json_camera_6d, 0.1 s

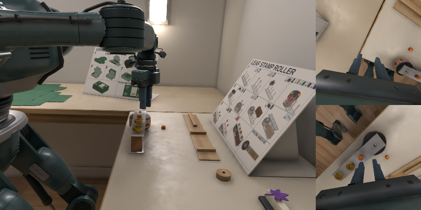R -43 -2 781, -3 96 27, 46 -23 86, 24. L -56 -88 1000, -3 96 27, 25 27 -93, 36. Base. Camera 328, 3 -96 -28
{"right": {"position": [-0.043, -0.002, 0.781], "rotation": [-0.890, -0.154, 0.430, 0.455, -0.228, 0.861], "gripper": 0.024}, "left": {"position": [-0.056, -0.088, 1.000], "rotation": [0.967, -0.043, 0.250, 0.252, 0.271, -0.929], "gripper": 0.036}, "base": [0.000, 0.000, 0.000]}

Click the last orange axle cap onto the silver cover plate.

{"right": {"position": [-0.004, -0.006, 0.810], "rotation": [-0.912, -0.141, 0.384, 0.408, -0.236, 0.882], "gripper": 0.024}, "left": {"position": [-0.056, -0.088, 1.000], "rotation": [0.967, -0.042, 0.250, 0.252, 0.270, -0.929], "gripper": 0.036}, "base": [0.000, 0.000, 0.000]}
